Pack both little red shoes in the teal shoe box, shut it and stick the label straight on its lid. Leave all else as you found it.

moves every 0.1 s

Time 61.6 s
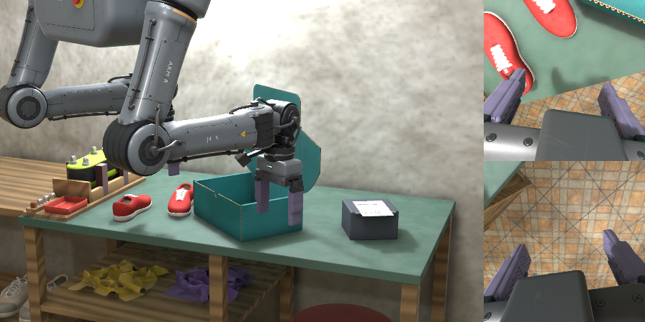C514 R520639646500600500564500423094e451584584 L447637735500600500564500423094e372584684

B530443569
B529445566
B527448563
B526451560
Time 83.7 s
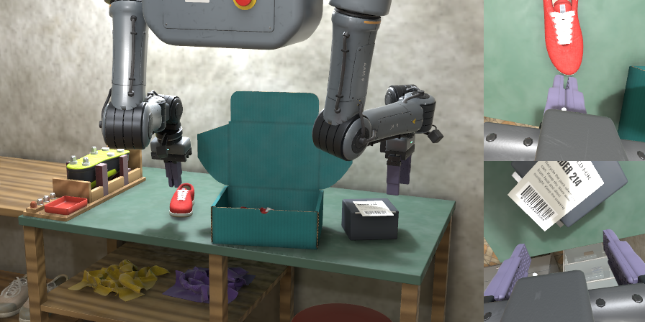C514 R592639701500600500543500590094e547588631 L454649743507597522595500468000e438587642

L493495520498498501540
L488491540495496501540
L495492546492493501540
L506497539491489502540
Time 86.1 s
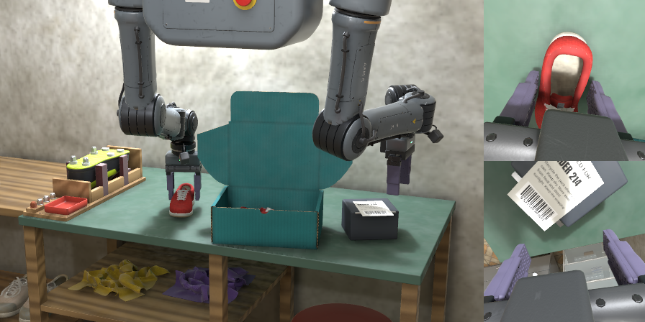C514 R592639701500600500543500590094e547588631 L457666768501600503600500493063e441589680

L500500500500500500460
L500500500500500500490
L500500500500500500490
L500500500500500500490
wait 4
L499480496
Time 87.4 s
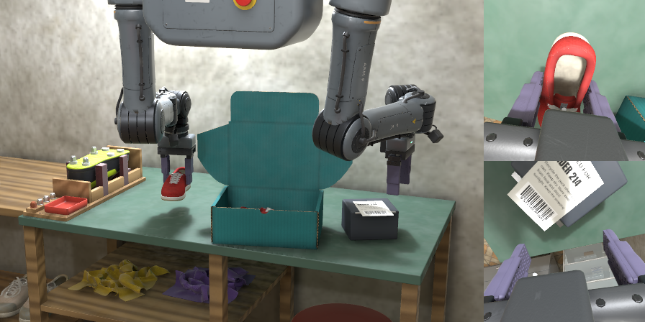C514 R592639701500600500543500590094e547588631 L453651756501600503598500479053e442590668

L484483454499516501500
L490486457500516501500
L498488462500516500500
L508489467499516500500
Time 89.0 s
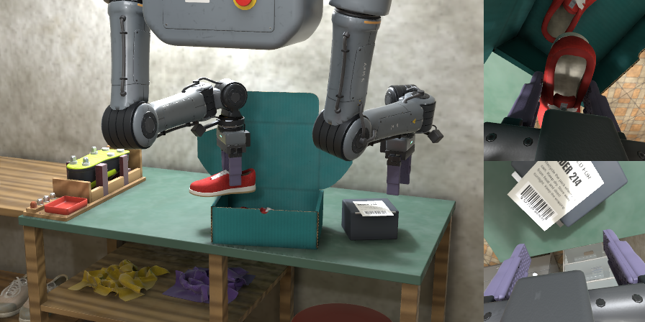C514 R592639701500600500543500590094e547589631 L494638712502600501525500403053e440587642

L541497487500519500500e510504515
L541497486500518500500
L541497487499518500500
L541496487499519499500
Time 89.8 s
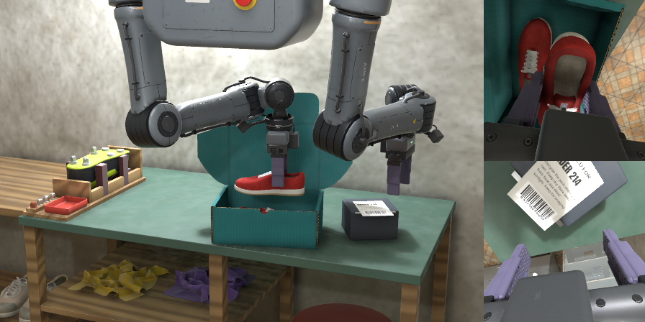C514 R592639701500600500543500590094e547589631 L520636703502600499483500401053e450589653

hold
L499519498
L499538497
L498542498
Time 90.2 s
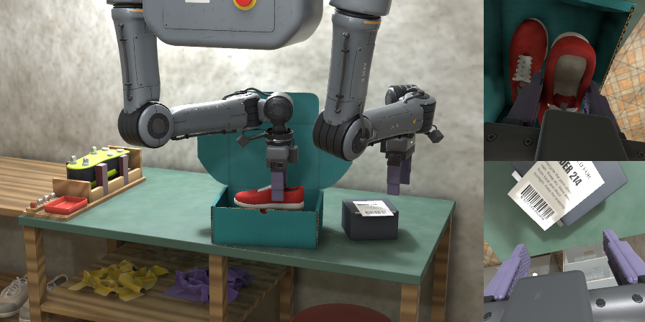C514 R592639701500600500543500590094e547589631 L520647702502600499484500401053e446590658

L499539498
L500537499
L500533500
L499525501
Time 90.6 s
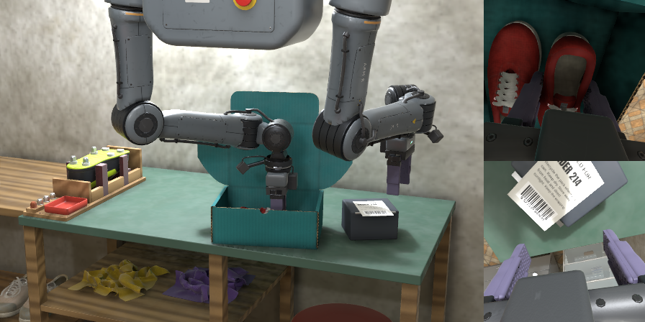C514 R592639701500600500543500590094e547589631 L520662702502600499484500401053e440590671

L499516500500500499510
L500508500500500500507
hold
hold
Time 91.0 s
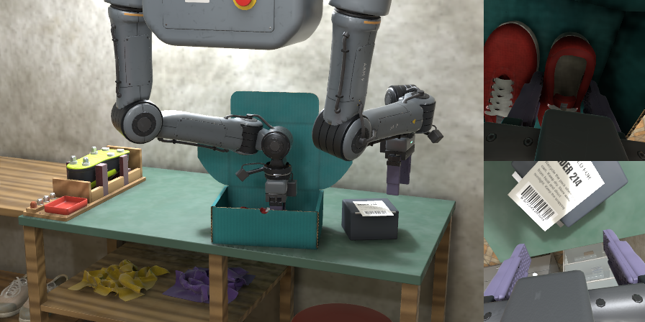C514 R592639701500600500543500590094e547589631 L520665702502600499484500401055e439590674

hold
hold
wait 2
R500498500 L500498500
R500492500e500492500 L500493500e499492502
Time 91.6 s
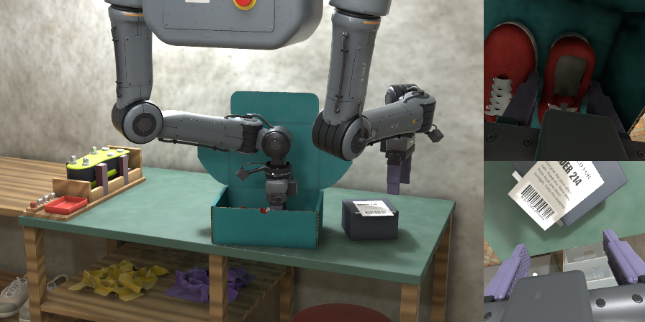C514 R592639701500600500543500590094e547588632 L520665702502600499484500401060e439590674

R500485501e501484499 L500485500e499483503
R500479501e500479500 L500479500e499479501
R500475500e496479503 L500475500e499480497
R500475500e496479503 L500475500e500480497
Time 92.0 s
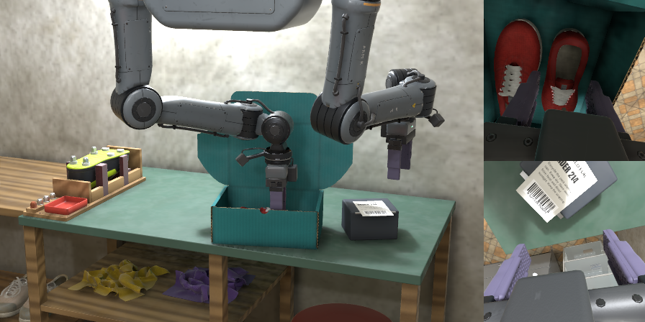C514 R592628701500600500543500590094e546580632 L520654702502600499484500401060e439582673

R500480500e500480500 L500479500e500480499
R501481500e501480499 L500481500e499480500
R500480499e500480499 L500481499e499480501
R500479500e499480500 L500480500e499480500
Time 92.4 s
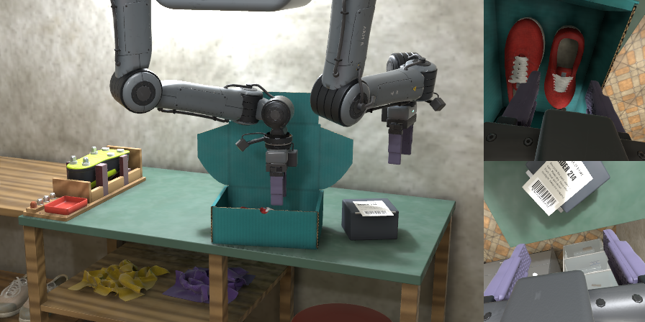C514 R592619701500600500543500590094e546571632 L520645702502600499484500401060e439573673

R500480500e500480500 L500480501e499480500
R500485500e504481498 L500484500e499480503
R500492500e506486496 L500492500e499484505
hold
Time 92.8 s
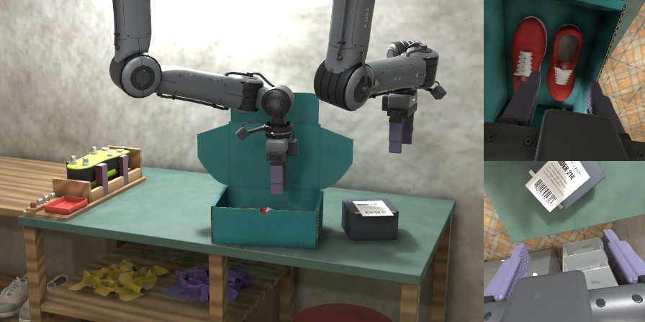C514 R592614701500600500543500590094e548563631 L520640702502600499484500401060e439564674

hold
R500500499
hold
R500500500500500500487 L500499500500500500497
R494496506501497500500 L497487497502500499500
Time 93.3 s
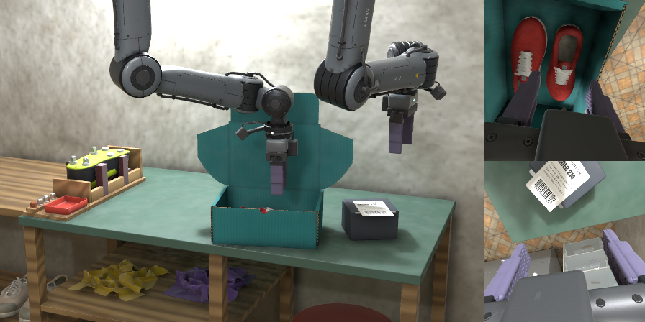C514 R592614701500600500543500590094e548563631 L520640702502600499484500401060e439564674

R485490514501494500474 L494467492506498498493
R479487519501492499500 L490454490507497498500
R478486520502491499466e496500502 L490451490507497498497
R480486519502491499500e499501499 L491452489508497498500
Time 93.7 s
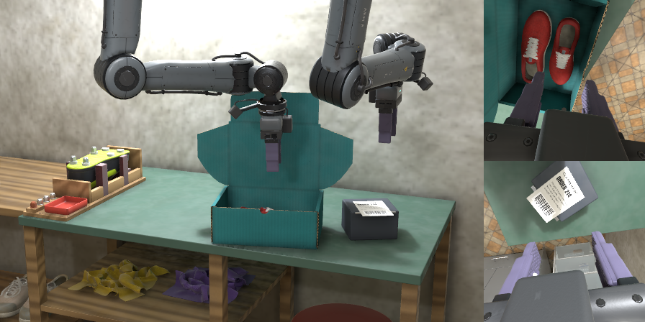C514 R584609709501600502532497595060e545562634 L516622698505599509488510401050e430564667

R479487519502490500487e500500501 L491453489508497499496
R478490520502491500500e501499504 L489456494508497499500
R478492520501493500495e503499505 L489460498508497498497
R478496519500495500500e504499508 L486467503508497498500
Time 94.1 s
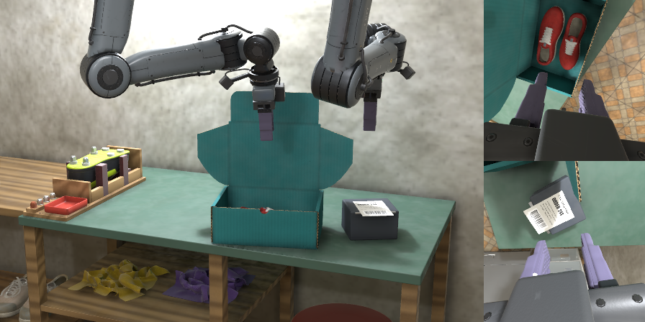C514 R575604717501600505519495598042e546562635 L512602695508597522493522403043e423563666

R477499518499497500500 L485473508507497498500
R476502518498499501500 L483480512
R476505518497500501500 L482486515499500501500
R482505512497500501500 L481492519496502502500
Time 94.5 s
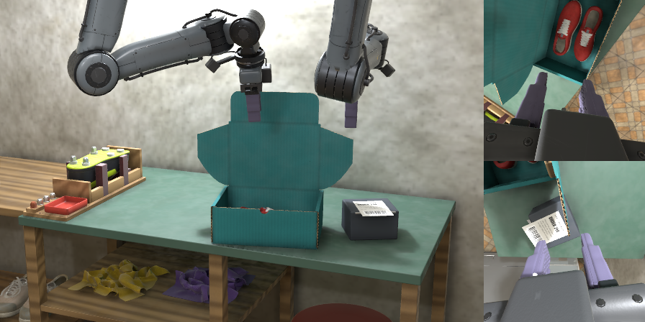C514 R564605725500600501516499599042e548561641 L504593700508596527495527404043e418561662

R493502505 L479497523494503503500
R499500501500500500500 L477503527494502503500
L476508532494502502500
R500500500 L474511537494503502500
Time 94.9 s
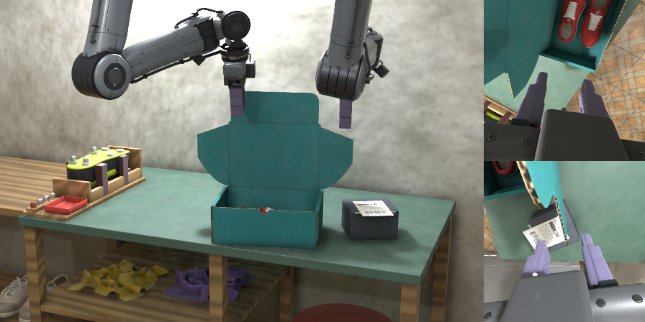C514 R562605727500600500516500599042e548561642 L494594712506598517491518402043e427561645

L473514538494503503500
L474516539494502503500
L473516540494502503500
L473515540494503503500
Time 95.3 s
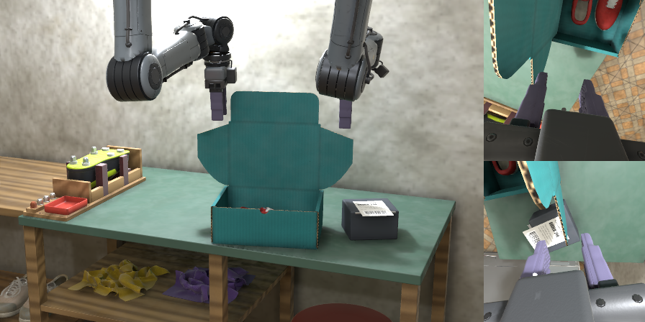C514 R562605727500600500516500599042e548561642 L483600727503600508487508401043e444563646

L474515541495503502500
L482511530496502502500
L493504513
L499500503
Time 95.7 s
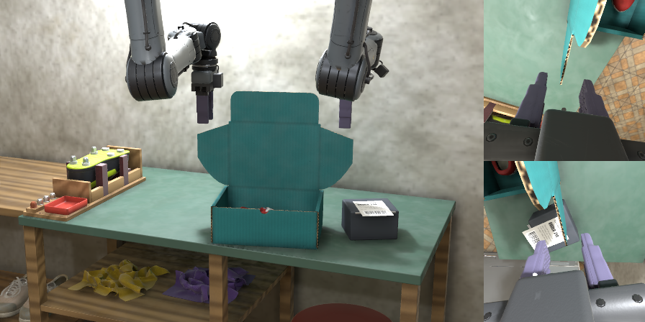C514 R562605727500600500516500599042e548561642 L474605741501600500483500401043e450564656

hold
hold
hold
R500510500 L500510501
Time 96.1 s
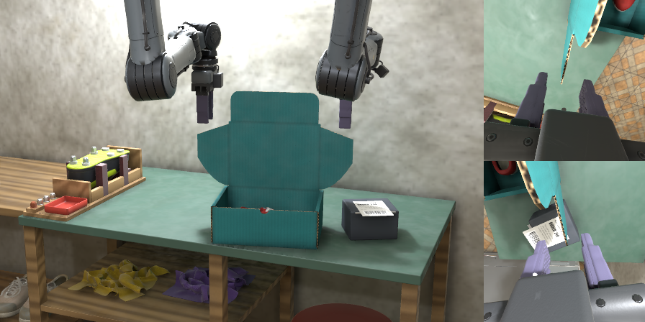C514 R562605727500600500516500599042e548561642 L474605741500600500483500401043e450564657

R500520500 L500520501
R500521500 L500522500
R500519500 L500520500
R500519500 L500519500
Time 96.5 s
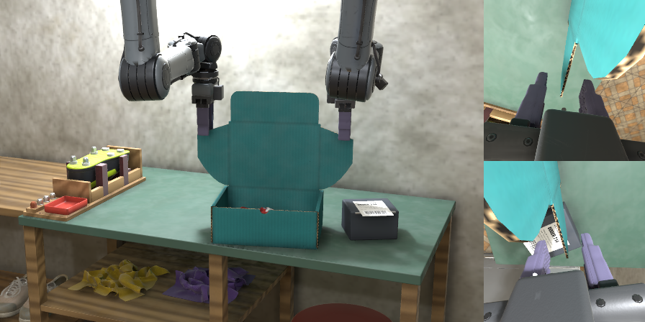C514 R562614727500600500516500599042e553561641 L474614742500600500483500401043e446564657

R500518499 L500517500
R501511499 L500510500
hold
R500500501
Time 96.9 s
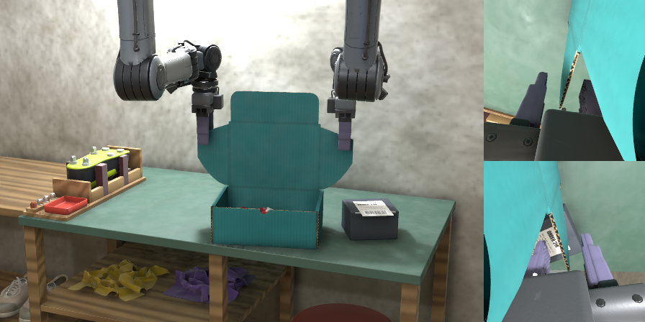C514 R562619727500600500516500599042e556561640 L474619741500600500483500401043e443564658

R500500500500500500460 L500500500500500500460
R500500500500500500460 L500500500500500500460
R500500500500500500460 L500500500500500500460
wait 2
R500500500500500500468 L500500500500500500465
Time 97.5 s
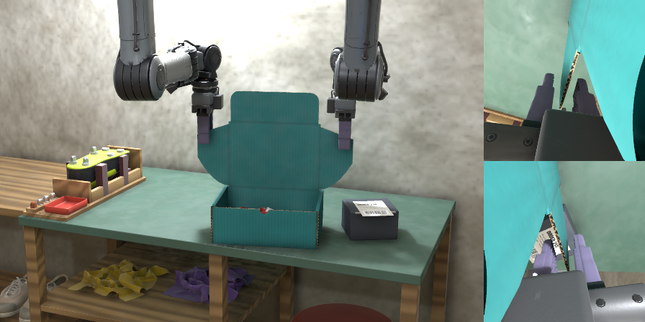C514 R562619727500600500516500599018e556561640 L474619741500600500483500401020e443564658

hold
hold
hold
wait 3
R499500496500508500500 L500500496500492500500
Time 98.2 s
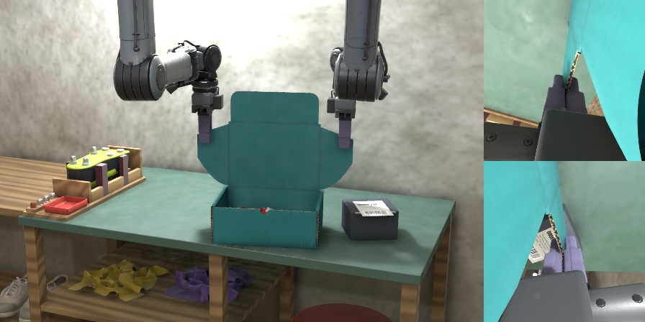C514 R562619727500600500516500599006e556561640 L474619741500600500483500401006e443564658

R498500492500516500500 L500500492500485500500
R496500490500518500500 L500500490500483500500
R496500491500517500500 L501500490500482500500
R495500492500517500500 L502500490500482500500
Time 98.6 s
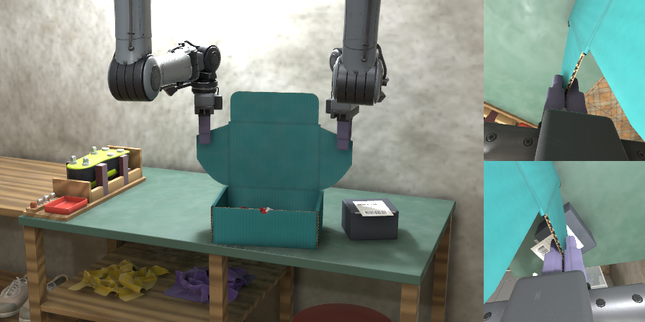C514 R561619723500600500541500591006e555563635 L474619738500600500508500400006e441564654

R494499492500518500500 L502500490500482500500
R493499492500518500500 L503500490500482500500
R492500493500518500500 L504500491500483500500
R492500493500518500500 L506500491500483500500
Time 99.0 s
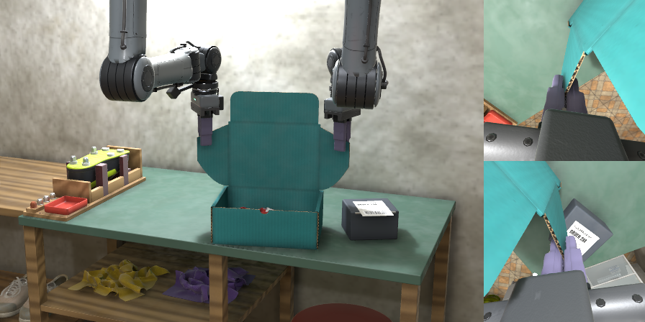C514 R559619719500600501564500576006e554564630 L474619734500600501535501406006e437563651

R491499493500517500500 L507500491500482500500
R490500494500517501500 L507500491500482500500
R490500495500517501500 L507500491500483499500
R490500496500517500500 L508500492500483499500
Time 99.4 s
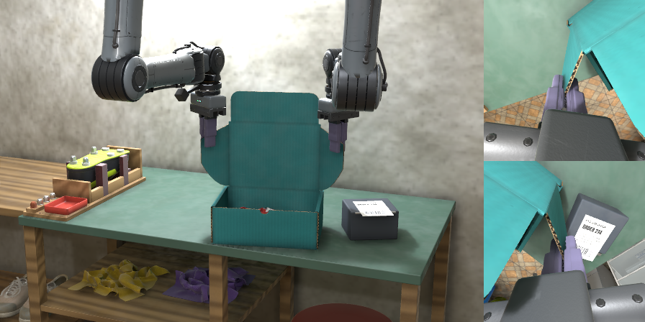C514 R556619716500600500583500556006e553564627 L476619730500600501560501420006e434563649

R490500496500518500500 L508500493500483500500
R489500496500518500500 L508500493500483500500
R489500497500517500500 L509500493500483500500
R489500497500517500500 L509500494500483500500
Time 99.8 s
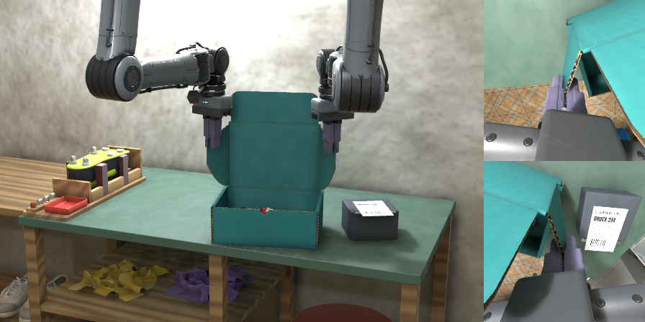C514 R552619714500600500595500531006e554564624 L480619727500600501579501439006e431563650

R489500498500517500500 L509500495500482500500
R490500499500517500500 L510500496500482500500
R490500499500518501500 L510500496500483500500
R489500500500518501500 L510500497500483499500
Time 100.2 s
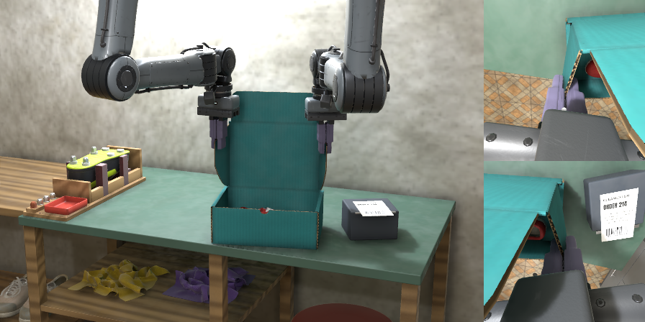C514 R548619714500600500600500504006e554565623 L483619725499600501593501463006e429563652

R489500501500517500500 L510500497500483499500
R490500502500517500500 L510500498500482500500
R490501501501516500500 L509501498501483500500
R493505495508510499500 L505505493507490499500
